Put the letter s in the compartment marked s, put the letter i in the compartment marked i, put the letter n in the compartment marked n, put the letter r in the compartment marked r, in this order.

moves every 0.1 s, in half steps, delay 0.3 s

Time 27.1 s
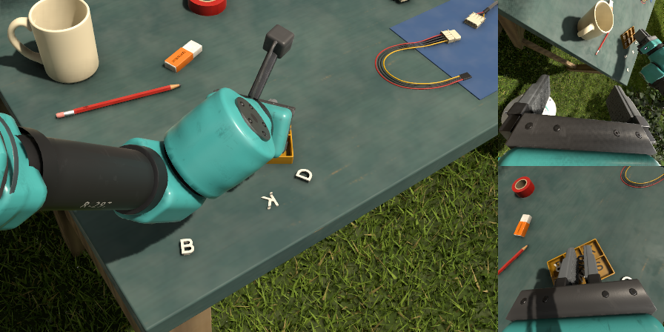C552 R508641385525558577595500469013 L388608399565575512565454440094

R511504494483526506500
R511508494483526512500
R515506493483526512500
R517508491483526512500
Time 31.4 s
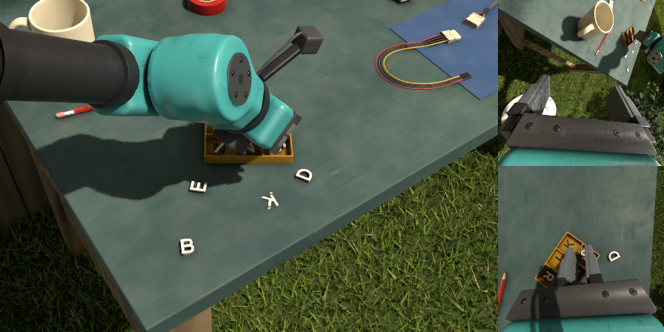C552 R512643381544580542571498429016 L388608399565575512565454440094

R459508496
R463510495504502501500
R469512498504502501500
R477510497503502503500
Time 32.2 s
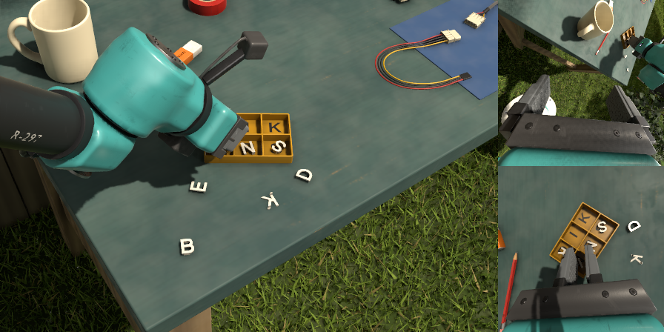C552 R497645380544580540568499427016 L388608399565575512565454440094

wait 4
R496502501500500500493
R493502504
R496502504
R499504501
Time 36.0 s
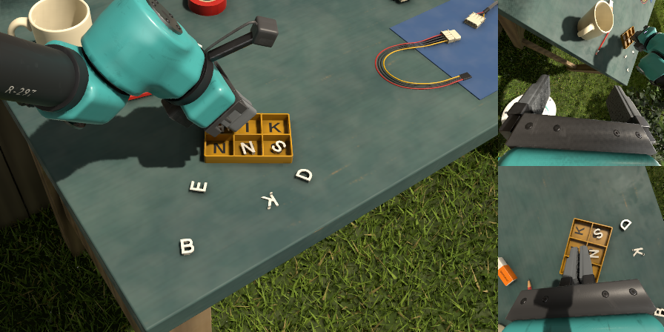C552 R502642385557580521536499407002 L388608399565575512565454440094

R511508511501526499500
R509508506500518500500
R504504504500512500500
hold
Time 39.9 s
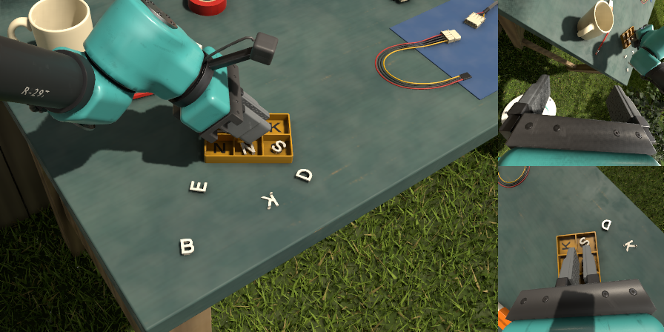C552 R506645380570571505507499400010 L388608399565575512565454440094

hold
hold
hold
hold
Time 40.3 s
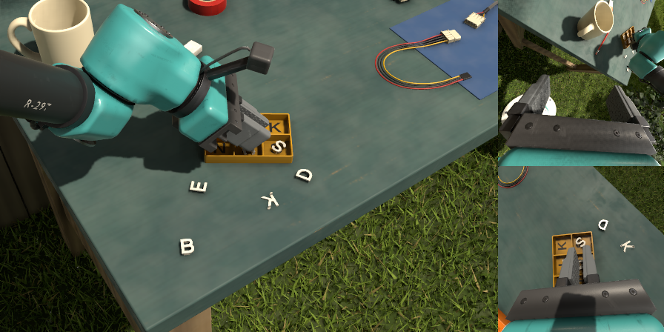C552 R506646379571570505508500400010 L388608399565575512565454440094

R500504500
R500508500
R500508500500502500500
R500508500
R500508500
R500506500
hold
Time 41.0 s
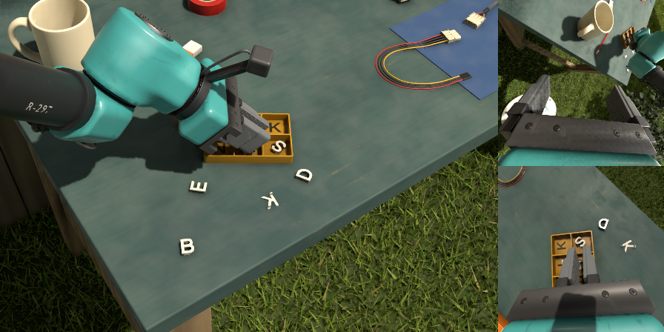C552 R506647379571571505507500400010 L388608399565575512565454440094

hold
hold
R500500500500496500500
R501500501500490500500
R501500501500480500500
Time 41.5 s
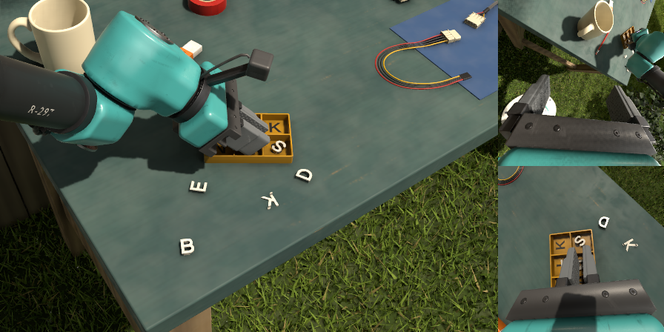C552 R506648379571571505507500400010 L388608399565575512565454440094

R500500503500472500500
R499502501501470501500
R499502504501470501500
R500502503500470500500
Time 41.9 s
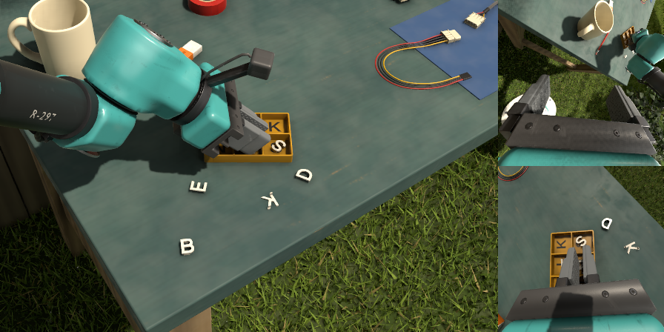C552 R506648379570570512518500402010 L388608399565575512565454440094

R499502501499470501500
R499502501500470503500
R499502501501470501500
R499502501500472500500
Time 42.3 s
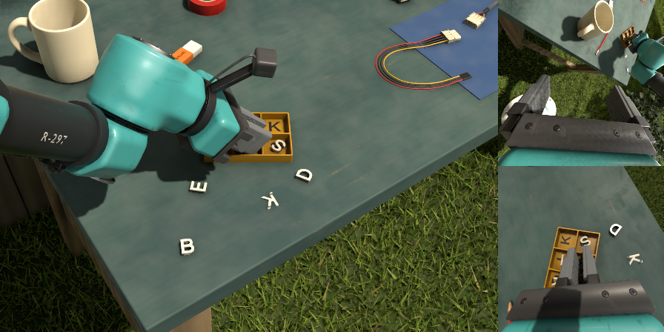C552 R506648380565570528539500408010 L388608399565575512565454440094

R500502500500478500500
R501500501500484500500
R500500500500490500500
hold
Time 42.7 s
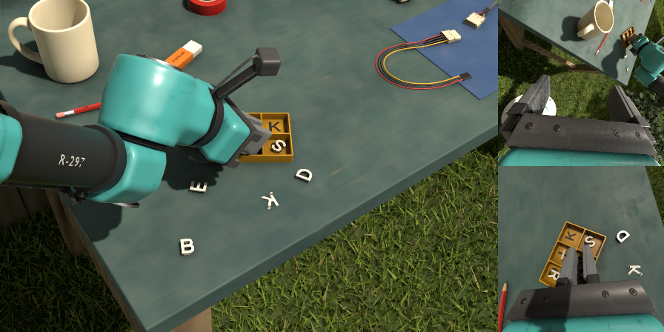C552 R506648380558571541558499418010 L388608399565575512565454440094

hold
hold
R501496501
R501492501
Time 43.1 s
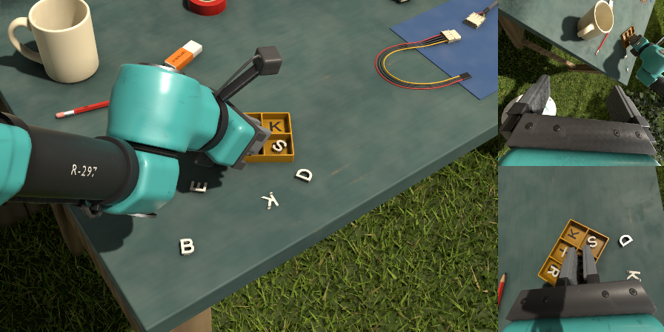C552 R505648380555571544563499422010 L388608399565575512565454440094

R500488500
R500488500500500500508
R500486500500502500500
R501484499500508500500
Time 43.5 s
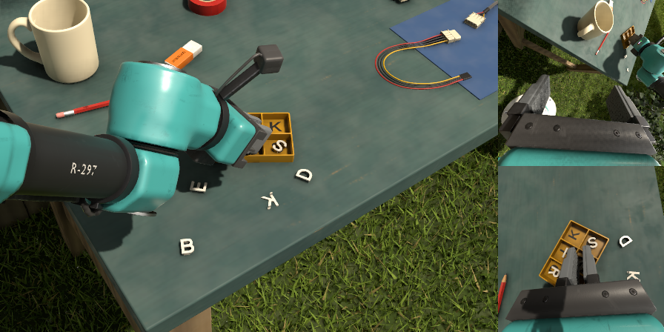C552 R506647381555571544563500422010 L388608399565575512565454440094

R501488499501516499500
R500494497501524499500
R501496499501530499500
R501496499500532497500
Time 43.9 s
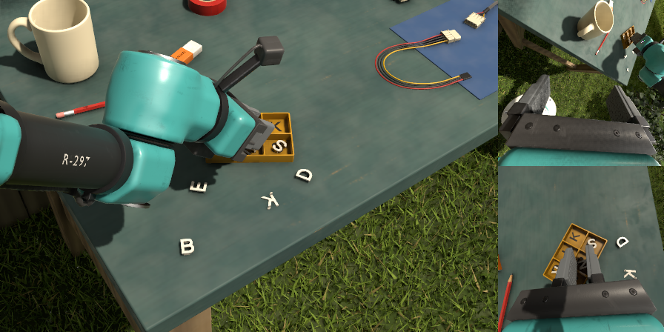C552 R506644381556571543561500420018 L388608399565575512565454440094

R501498496499534496500
R500496497497536497500
R500498497497536497500
R500498497496534496500
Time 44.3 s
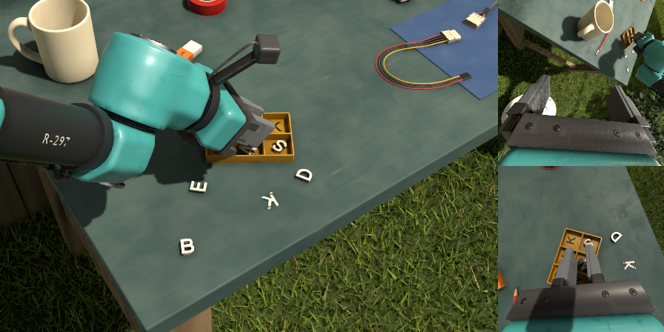C552 R506643380566569529540500408018 L388608399565575512565454440094

R500500497496536496500
R499500499496536496500
R500500497497536497500
R500500497497534497500
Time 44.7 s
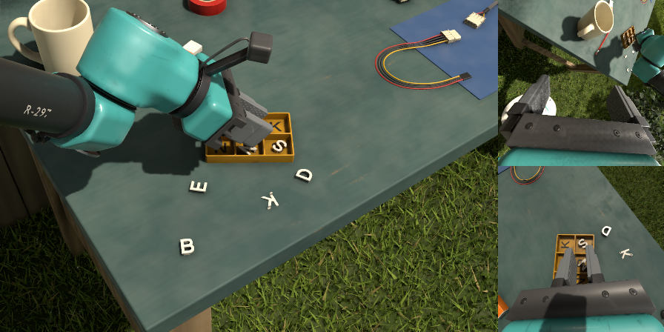C552 R506643379572568511518497402018 L388608399565575512565454440094

R500502497497534497500
R500502497497536497500
R500502497499536499500
R499504499501534499500
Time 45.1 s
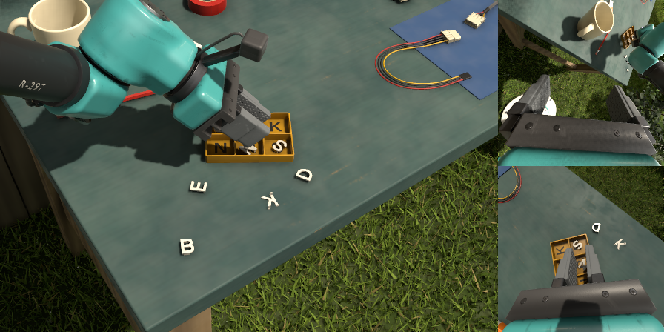C552 R506643378573567488488495401018 L388608399565575512565454440094

R499504496501534499500
R497504497503536500500
R499506499504534501500
R497508497504532501500
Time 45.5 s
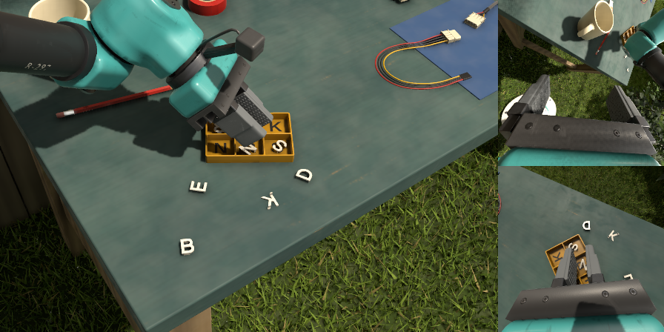C552 R506644378568567469462495408018 L388608399565575512565454440094

R497506497506530503500
R497504497507526501500
R499504496506518500500
R500502497503512500500
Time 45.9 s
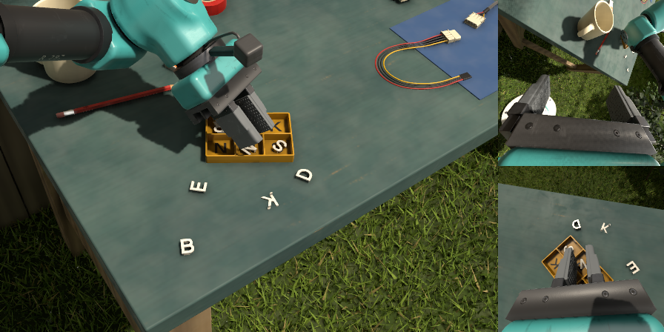C552 R505645377557569455440498420018 L388608399565575512565454440094

hold
hold
hold
hold
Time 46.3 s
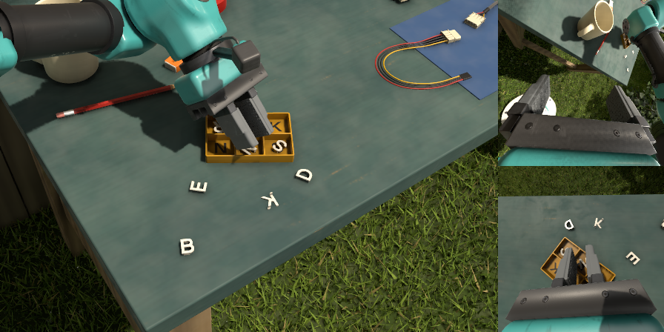C552 R505646376551571451430500428018 L388608399565575512565454440094

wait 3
R500500500500500500482
hold
R500500500500498500500
hold
R501500499500498500500
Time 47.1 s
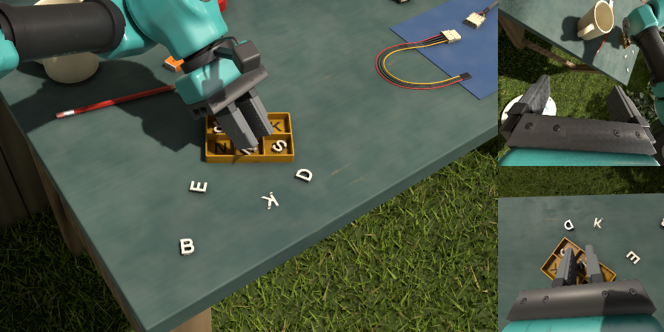C552 R505645376551571451430500428010 L388608399565575512565454440094

hold
hold
hold
hold
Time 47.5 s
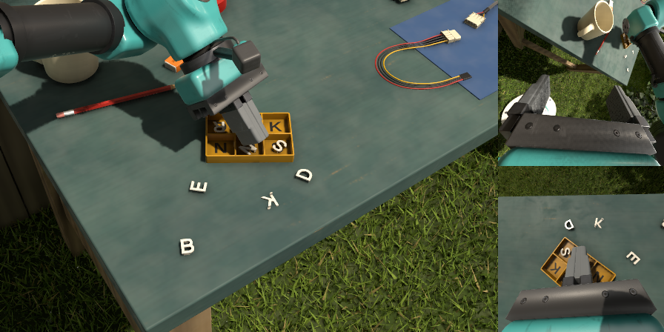C552 R505646376551571452431500427000 L388608399565575512565454440094

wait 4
R500504500
R500508500
R500510500
R500510500
R500508500
hold
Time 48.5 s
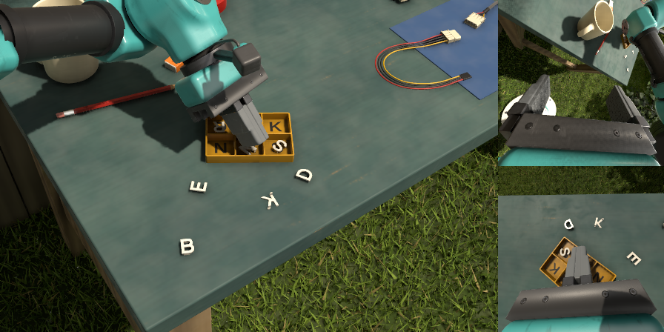C552 R505647376551571452431500427000 L388608399565575512565454440094

hold
hold
R501502501
R503502503
hold
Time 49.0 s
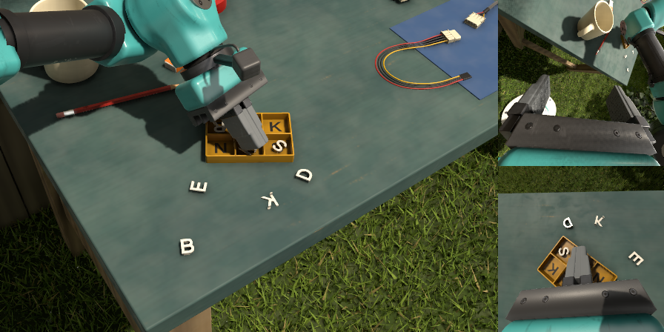C552 R505648376551571452431500427000 L388608399565575512565454440094

R501502501
R501502501
hold
hold
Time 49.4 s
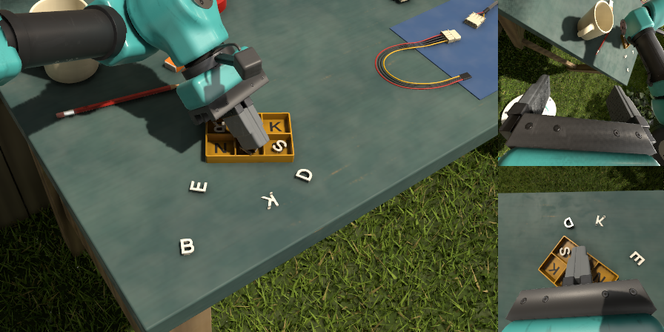C552 R506648377551571452432500427000 L388608399565575512565454440094

R500500500
R500496500
R500490500
R500488500500500500518
R500486500
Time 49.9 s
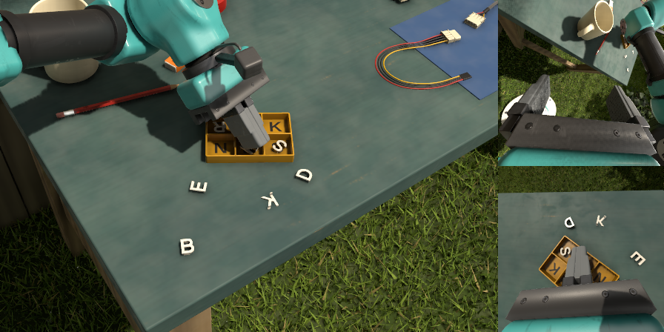C552 R506648377551571452432500427000 L388608399565575512565454440094

R500488500
hold
R500504500
hold
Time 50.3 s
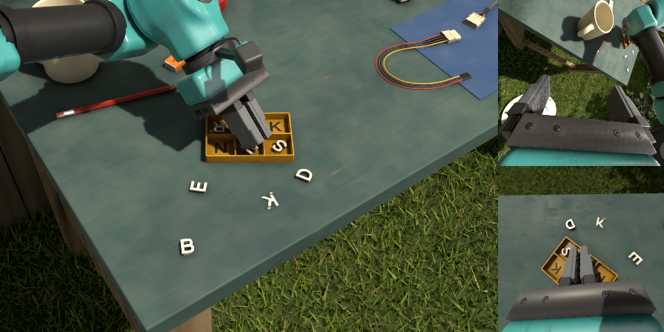C552 R506645377551571452432500427013 L388608399565575512565454440094

R499504499
hold
hold
hold
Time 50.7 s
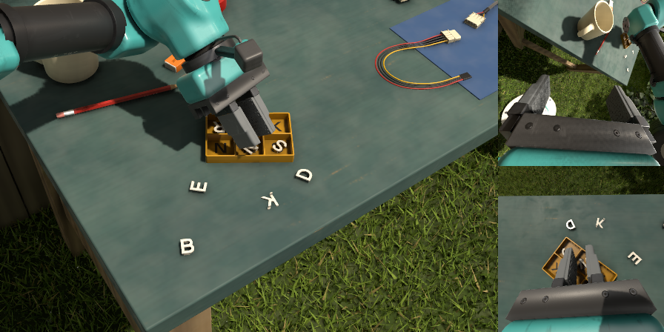C552 R506645377551571452432500427018 L388608399565575512565454440094

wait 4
R501504501
R501510501
R500512500
R500510500
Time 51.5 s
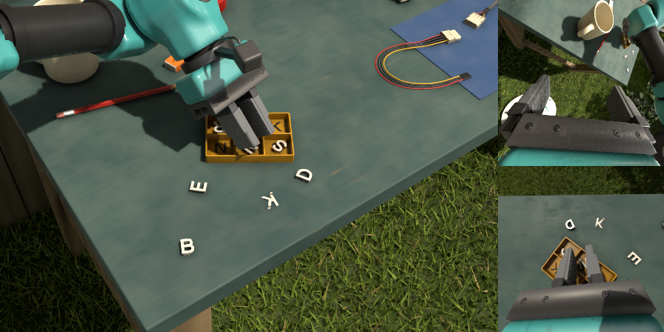C552 R506646377551571452432500427018 L388608399565575512565454440094

R500508500
R500508500
R499510499
R499510499
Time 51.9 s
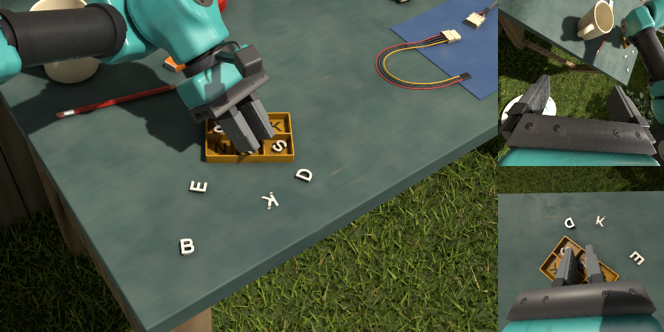C552 R506647377551571452432500427018 L388608399565575512565454440094

hold
R499510499
hold
hold
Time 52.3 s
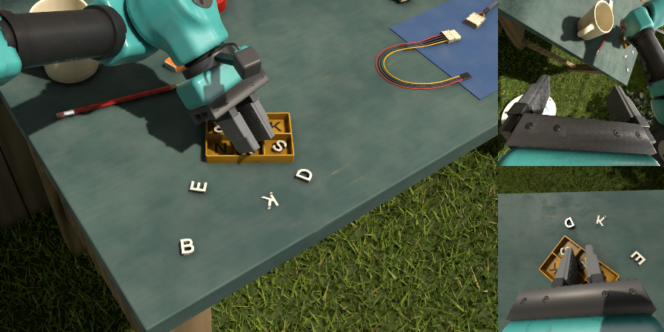C552 R506648377552571452431501427018 L388608399565575512565454440094

R500510500499498501497
hold
R499510499499500501497
R499508499
R499508499500500503497
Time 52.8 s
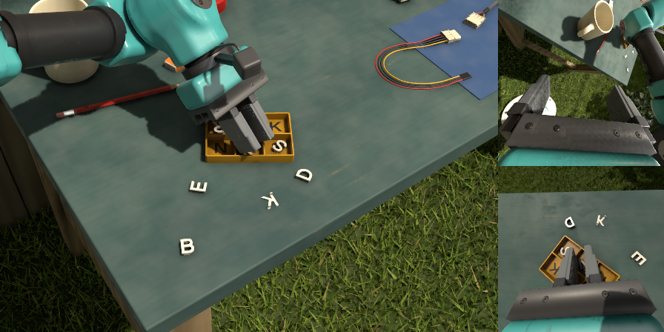C552 R506648377552570452432501427015 L388608399565575512565454440094

hold
hold
R499508499500500500500
hold
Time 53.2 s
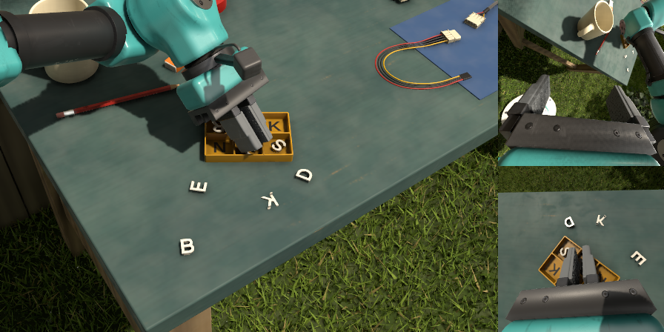C552 R506648377552571452432500427009 L388608399565575512565454440094

hold
R500504500499500501496
R500502500
R499502501
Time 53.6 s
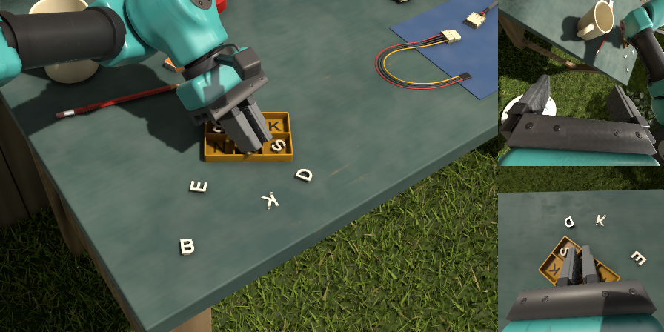C552 R506648377552570452432500427009 L388608399565575512565454440094

hold
hold
hold
R500500500
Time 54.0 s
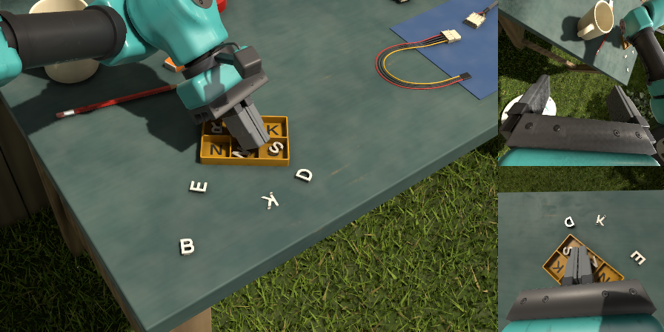C552 R506648377552570451432500427000 L388608399565575512565454440094

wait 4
R500498500
R500496500
R500492500
R500488500
R500482500500496500500
R499480499499492499500
R497484497499484499500
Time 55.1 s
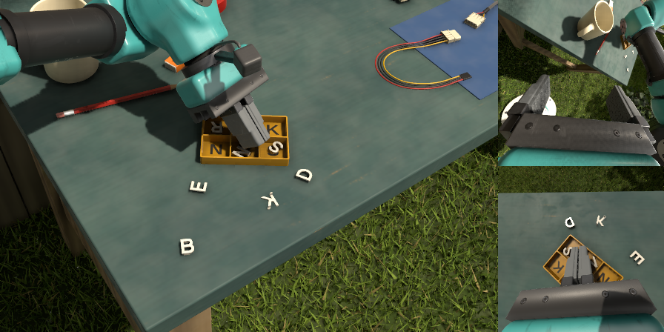C552 R506647377552571451432500427000 L388608399565575512565454440094

R494494494499476501500
R494502492500474500500
R494510492503476500500
R494514494503480503500
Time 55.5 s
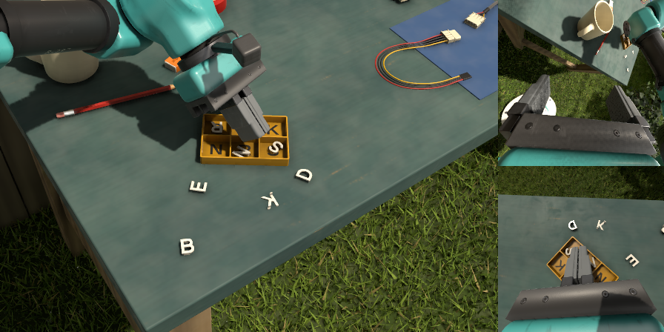C552 R505643377556570456439499421000 L388608399565575512565454440094

R496510496503488503500
R499506499
R500502500500498500500
hold
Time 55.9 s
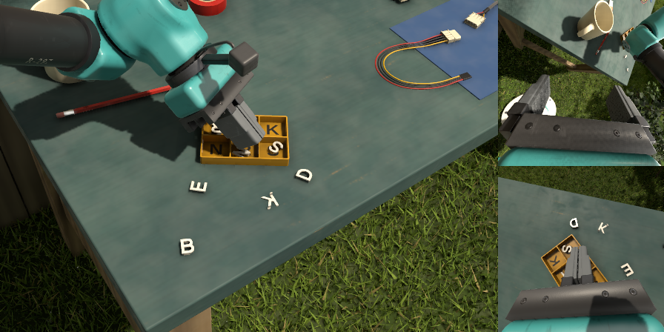C552 R504645375562570465452500412000 L388608399565575512565454440094

hold
hold
hold
hold
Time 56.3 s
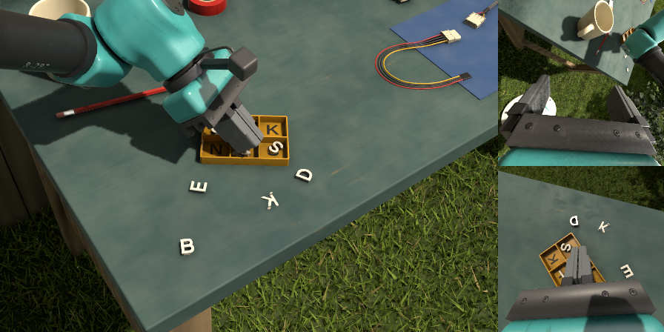C552 R504646375563571467454500411000 L388608399565575512565454440094

R500504500
R500506500
R500508500
R500508500
R500506500
R500504500
R500504500
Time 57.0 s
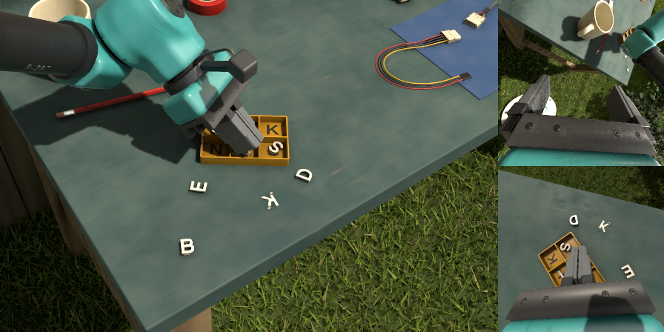C552 R504647375563571467454500411000 L388608399565575512565454440094

hold
R500502500
hold
hold
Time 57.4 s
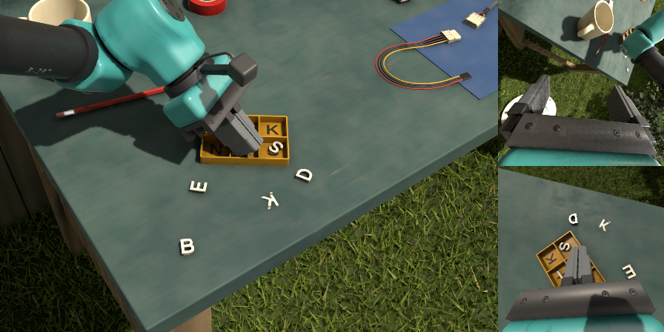C552 R504648375563571467454500411000 L388608399565575512565454440094

R500502500500504500500
R500502500500508500500
R500502500500512500500
R501502501500516500500
R501502501500518500500
R500502503500518500500
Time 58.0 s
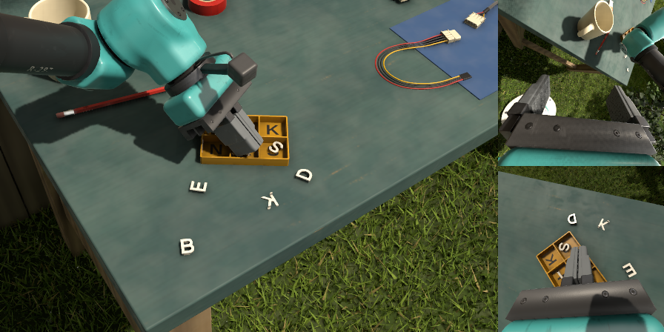C552 R504648375561571464449500414000 L388608399565575512565454440094

R501502501500520500500
R501502501500520500500
R501502501500516500500
R501502501500514500500
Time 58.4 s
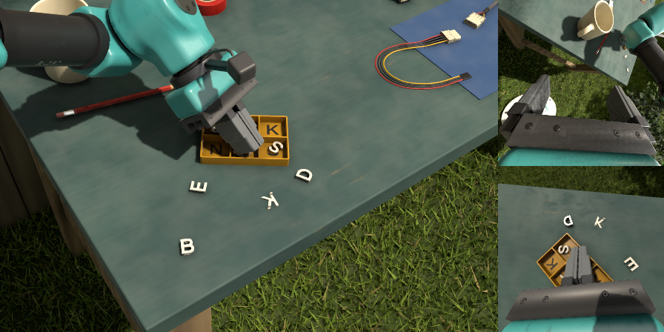C552 R504648375556571457439500421000 L388608399565575512565454440094

R501502501500512500500
hold
R500502500500502500500
hold
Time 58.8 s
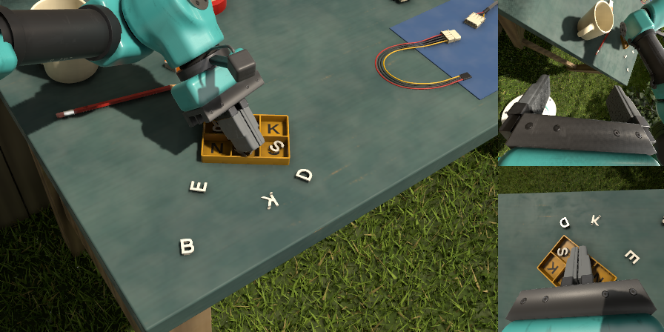C552 R504648376550571450429500429000 L388608399565575512565454440094

hold
R501500499
R501496499
R500490500
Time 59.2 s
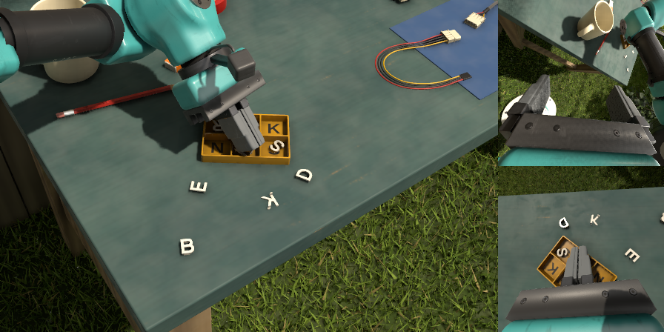C552 R504648376549571450429500430000 L388608399565575512565454440094

R500486500500500500518
R500486500
R500488500
hold
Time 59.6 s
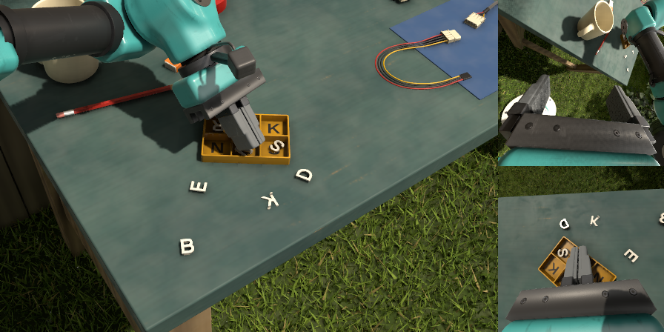C552 R504646376549571450429500430003 L388608399565575512565454440094

R499502499
R499506499
R500504500
hold
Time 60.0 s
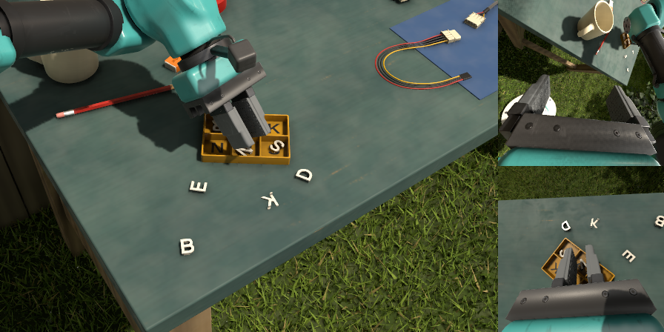C552 R504645376549571450429500430018 L388608399565575512565454440094

hold
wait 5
R500504500500502500489
R500506497500502500482
R500508497
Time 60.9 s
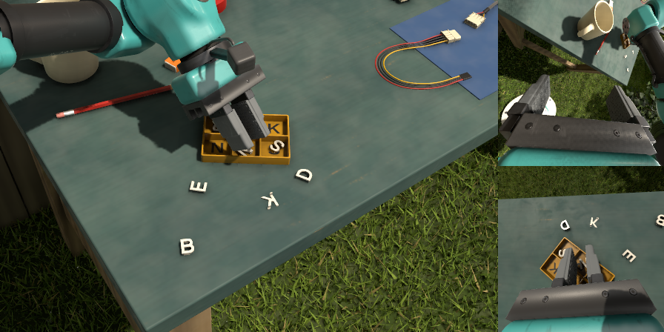C552 R504645376549571450429500430018 L388608399565575512565454440094

R500506500
R500508500
R500506500
hold
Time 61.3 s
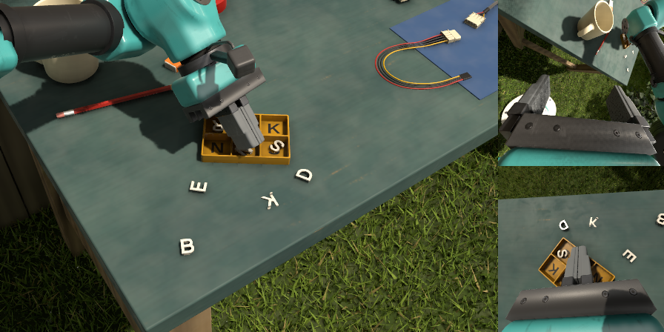C552 R504646375549571449428500431000 L388608399565575512565454440094

R500502500
hold
hold
hold
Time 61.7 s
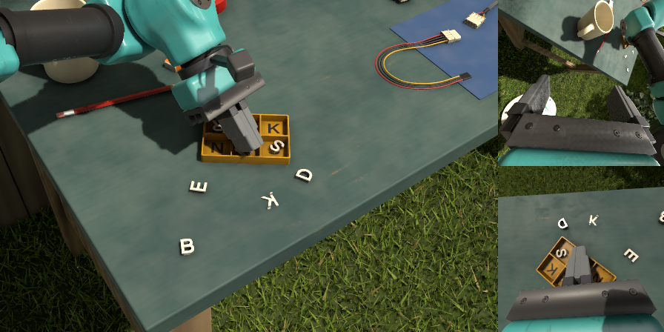C552 R504648375549571449428500431000 L388608399565575512565454440094

R501502501
R501502504
R501502504
R503502503
hold
R501502501
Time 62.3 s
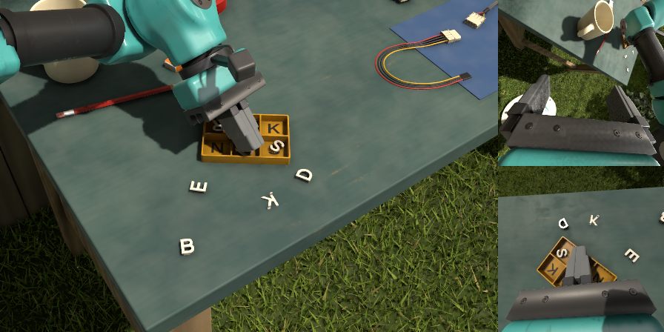C552 R504648376549571449428500431000 L388608399565575512565454440094

hold
hold
hold
R500500500
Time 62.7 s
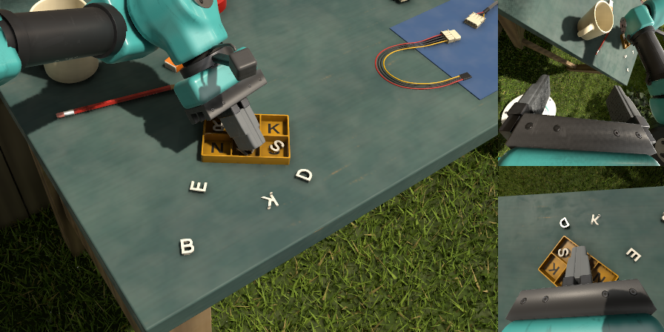C552 R504648376549571449428500431000 L388608399565575512565454440094

R500496500
R500492500
R500488500500500500518
R500486500
